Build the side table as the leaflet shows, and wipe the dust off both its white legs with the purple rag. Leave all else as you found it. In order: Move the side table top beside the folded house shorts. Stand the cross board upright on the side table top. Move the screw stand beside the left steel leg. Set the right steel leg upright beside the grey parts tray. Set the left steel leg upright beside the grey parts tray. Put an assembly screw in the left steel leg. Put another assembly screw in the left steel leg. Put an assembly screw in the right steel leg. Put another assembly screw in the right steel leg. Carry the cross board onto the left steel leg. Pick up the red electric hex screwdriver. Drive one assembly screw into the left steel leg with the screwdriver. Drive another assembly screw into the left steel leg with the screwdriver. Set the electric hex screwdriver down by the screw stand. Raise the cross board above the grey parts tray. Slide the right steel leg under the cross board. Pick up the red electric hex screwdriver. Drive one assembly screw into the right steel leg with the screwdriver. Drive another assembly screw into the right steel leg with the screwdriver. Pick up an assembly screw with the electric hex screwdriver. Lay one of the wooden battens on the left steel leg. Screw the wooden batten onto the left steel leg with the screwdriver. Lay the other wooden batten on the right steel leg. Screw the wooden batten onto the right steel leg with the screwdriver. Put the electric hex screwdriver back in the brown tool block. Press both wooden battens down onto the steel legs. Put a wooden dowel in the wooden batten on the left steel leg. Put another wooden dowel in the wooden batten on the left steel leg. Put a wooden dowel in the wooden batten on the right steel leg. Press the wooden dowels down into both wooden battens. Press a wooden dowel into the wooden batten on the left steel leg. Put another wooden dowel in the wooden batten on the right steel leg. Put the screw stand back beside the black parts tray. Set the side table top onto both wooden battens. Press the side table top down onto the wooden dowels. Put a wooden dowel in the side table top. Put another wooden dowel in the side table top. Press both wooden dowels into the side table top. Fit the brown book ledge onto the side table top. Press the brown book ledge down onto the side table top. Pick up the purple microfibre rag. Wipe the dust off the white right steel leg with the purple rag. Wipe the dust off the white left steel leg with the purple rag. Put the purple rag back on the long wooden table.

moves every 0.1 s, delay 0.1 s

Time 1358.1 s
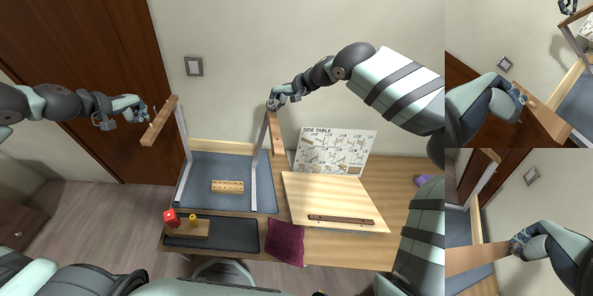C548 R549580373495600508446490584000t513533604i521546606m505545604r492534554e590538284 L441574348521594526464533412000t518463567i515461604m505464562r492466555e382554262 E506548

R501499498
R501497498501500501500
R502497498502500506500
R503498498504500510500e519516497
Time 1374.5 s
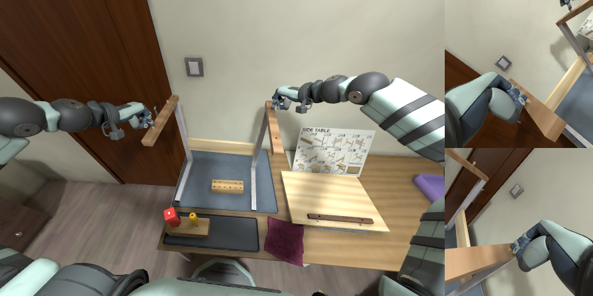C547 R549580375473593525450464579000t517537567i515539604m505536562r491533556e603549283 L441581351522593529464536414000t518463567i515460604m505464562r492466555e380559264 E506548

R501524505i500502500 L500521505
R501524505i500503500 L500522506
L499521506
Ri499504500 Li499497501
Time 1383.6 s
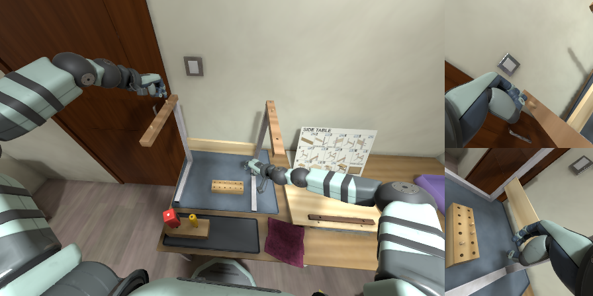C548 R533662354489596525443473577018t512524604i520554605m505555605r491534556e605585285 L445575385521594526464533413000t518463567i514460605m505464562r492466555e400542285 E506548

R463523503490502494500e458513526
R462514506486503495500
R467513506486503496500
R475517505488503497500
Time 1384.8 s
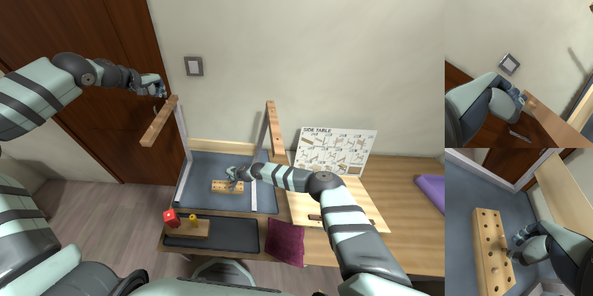C548 R512684356500600500445500583018t512524604i520554605m505555605r491534556e573596299 L445575385522594526464533413000t518463567i514460605m505464562r492466555e400542285 E506548

hold
R501499499
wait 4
R501499499
R501498499
hold
R501499499
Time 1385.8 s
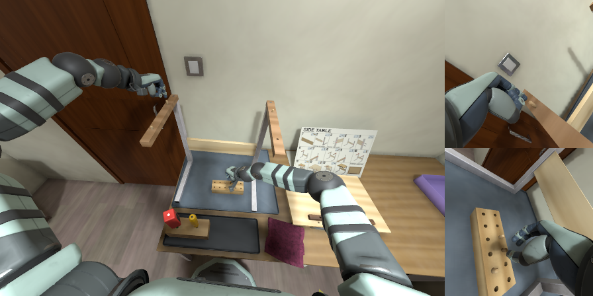C548 R512683356500600500445500583018t512524604i520554605m505555605r491534556e573596299 L445575385522594526464533413000t518463567i514460605m505464562r492466555e400542285 E506548

hold
R501500499
R501505498 L501501498
R501510498500501500500 L501503498
R501511498 L501503499
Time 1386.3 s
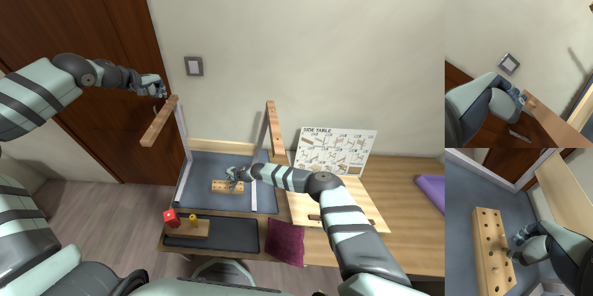C548 R512686356500600500445500584018t512524604i520554605m505555605r491534556e573598299 L445576385522594526464533413000t518463567i514460605m505464562r492466555e400543285 E506548

R501509499 L501502499
R501508499 L501502498
R501508498 L501502498
L501501498
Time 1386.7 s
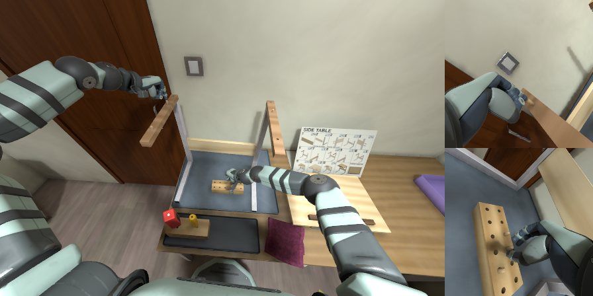C548 R513690356500600500446500584018t512524604i520554605m505555605r491534556e571600299 L445577385522594526464533413000t518463567i514460605m505464562r492466555e400543285 E506548

L501501498
hold
R501499499 L502501499i500501500
hold
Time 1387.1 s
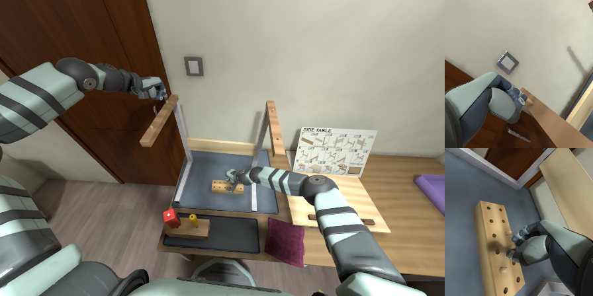C548 R513690356500600500446500584018t512524604i520554605m505555605r491534556e571600299 L445578385522594527464533413000t518463567i514460605m505464562r492466555e400543285 E506548

hold
L501501498
Li500499500
hold
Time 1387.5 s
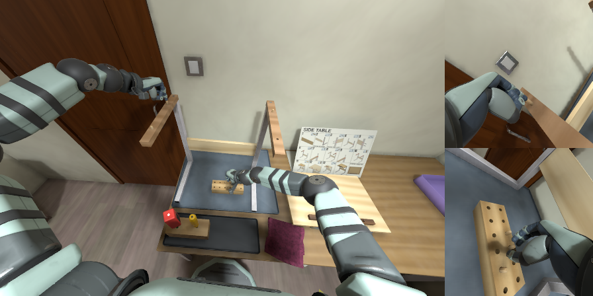C548 R513690356500600500446500584018t512524604i520554605m505555605r491534556e571600299 L445578385522594527464533413000t518463567i515461604m505464562r492466555e400544285 E506548

hold
Rt500503500i500496500m500497500
Rt500504500i500495500m500495500
Ri500495500
Rt500504500i500495500m500495500
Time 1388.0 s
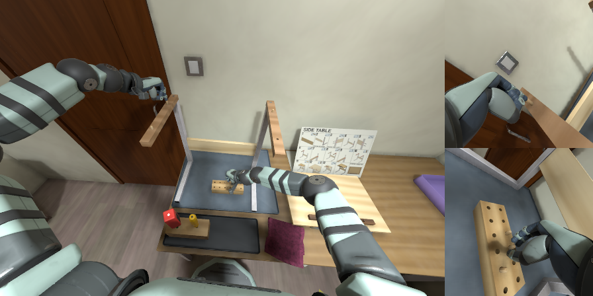C548 R513690356500600500446500584013t513526604i520551606m505552605r491534556e571600299 L445578385522594527464533413000t518463567i515461604m505464562r492466555e400544285 E506548

Rm500496500
Rt500503500
Rt500501500i500498500
Rt500505499i499497499m500497499r500500498
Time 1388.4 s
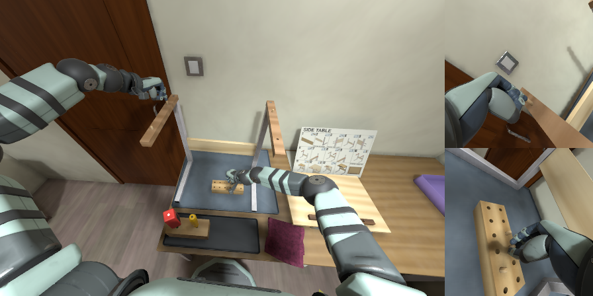C548 R513690356500600500446500584005t513530604i520547606m505547605r491534556e571600299 L445578385522594527464533413000t518463567i515461604m505464562r492466555e400544285 E506548

Rt500502500i500500499m500499500r500499500
Rt500502499i500498499
Rt501506498i500496499m500497499r500500499 Li499498501
Rt501510496i499494498m500495497r500500497
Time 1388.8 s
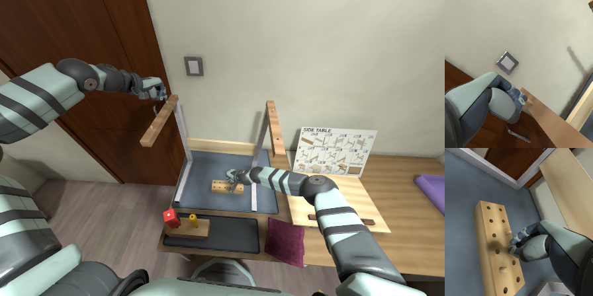C548 R513690356500600500446500584002t513532604i520545605m505547605r491533556e571600299 L445578385522594527464533413000t518463567i515461604m505464562r492466555e400544285 E506548

Rt501509497 Li499496501
Ri499496499r500500498
Rr500500498
Rr500500498 Li499496501
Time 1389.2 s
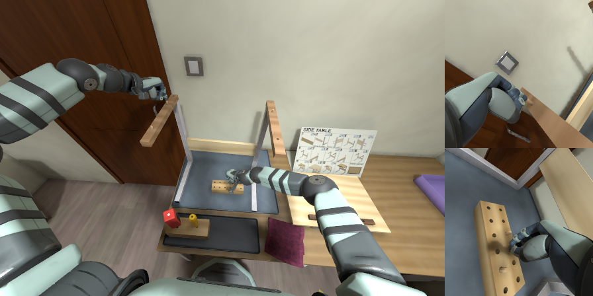C548 R513690356500600500446500584000t513534603i520543605m505546604r491534552e571600299 L445578385522594527464533413000t518463567i514460605m505464562r492466555e400544285 E506548

Rr500500498 Li499497501
Li499496501
Rt500506498m500497499r500501498
Rt500505498i499497499r500501498 Li500498500
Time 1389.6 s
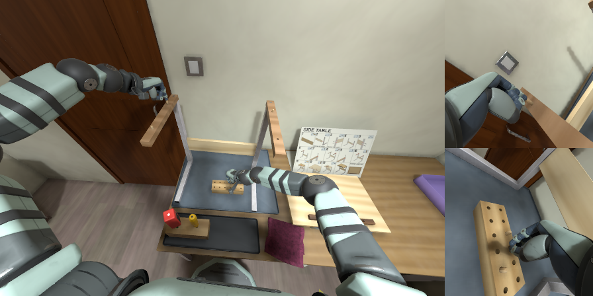C548 R513690356500600500446500584000t513534603i520543605m505545604r491534550e571600299 L445578385522594527464533413000t518463567i514459605m505464562r492466555e400544285 E506548

Rr500501498 Li499497500
Rt500504499i499498499
Rm500497499r500501499 Li499497500
Rt500504499m500498499
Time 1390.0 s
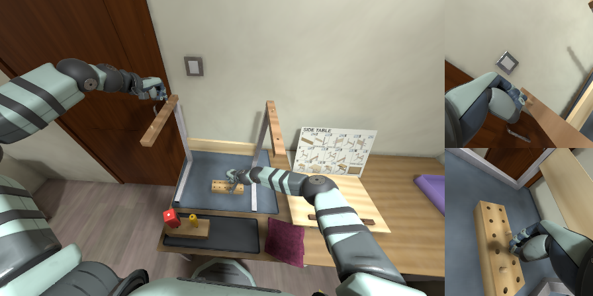C548 R513690356500600500446500584000t513533604i520543605m505545605r491535548e571600299 L445578385522594527464533413000t518463567i514460605m505464562r492466555e400544285 E506548

R501498499t500504499r500501500
R501496499t500503499i500499499r500500501
R500493499t500502500i500499500m500499500r500500502e502500500
R500490499r500499502 Li499496500
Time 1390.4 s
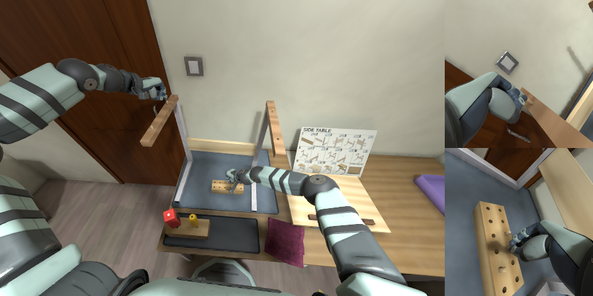C548 R512688356500600500446500584000t513533604i520543605m505546605r491536549e572600299 L445578385522594527464533413000t518463567i514460604m505464562r492466555e400544285 E506548

R501487499
R501484500t500501499r500499501
R501484499i500500499r500500502 Li499495500
R501486499
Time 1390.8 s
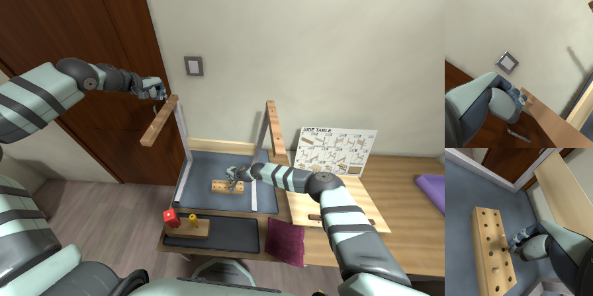C548 R512683357500600500446500584000t513532604i520543605m505546605r491535550e573597299 L445578385522594527464533413000t518463567i514460605m505464562r492466555e400543285 E506548

R501491499t501500500i500501500m500499499r500500502 Li499495501
R501495499t500502499i499499500 Li499495501
Rt501507498i499497499m500497498r500500499 Li499495501
Rt500509497i499495498m499496498r500500498 Li499494501
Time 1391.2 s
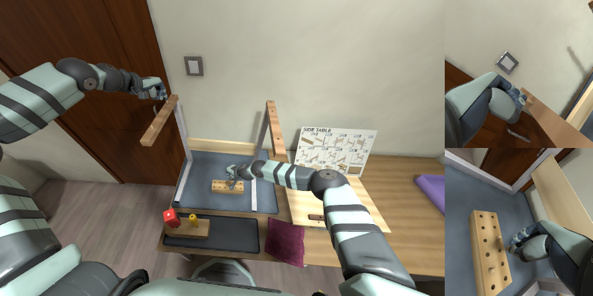C548 R512680357500600500446500584000t513532604i520544605m505546605r491535552e575594300 L445578385522594527464533413000t518463567i514459605m505464562r492466555e400543285 E506548

Rt501509497 Li499494501
Rt500508497r500501498 Li499494501
Rt499495502i501505501m501503501r500499505 Li499494501
Rm501503502 Li499494501
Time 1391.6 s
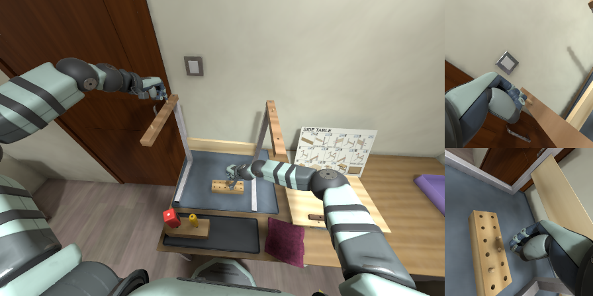C548 R512680357500600500446500584000t513537602i520543604m505544604r491535551e575594300 L445578385522594527464533413000t518463567i514458605m505464562r492466555e400544285 E506548

Li499494501
Ri499502501 Li499494501
L501501499i499494501
L501502499i499494501
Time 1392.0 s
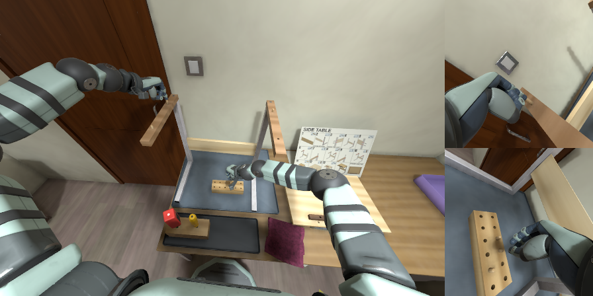C548 R512680357500600500446500584002t512532604i520547605m506546605r491534555e575594300 L445578385522594527464533413000t518463567i514458605m505464562r492466555e400544285 E506548

L501504499i499494501
L500506500i499495501
L500508500
L500510501
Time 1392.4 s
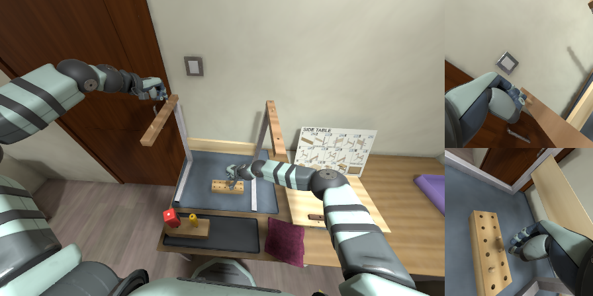C547 R512680357500600500446500584002t512532604i519547606m506546605r491534555e574594300 L445578386522594527464534413000t518463567i514457605m505464562r492466555e399544286 E506548

L500512501
L500514501i499496500
L500509500i500498500
L500506498i500498500
